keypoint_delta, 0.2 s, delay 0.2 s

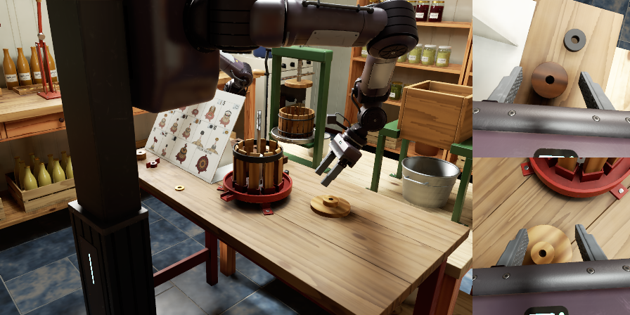R 249 472 1025, -56 83 -1, -4 -1 100, 64. L -89 508 1540, -40 86 31, 61 0 79, 77. Base. Camera 564, 0 38 93, 100 -1 0

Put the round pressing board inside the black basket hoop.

R537538482481485497481486497 L500500500500501500500501500 B500500500
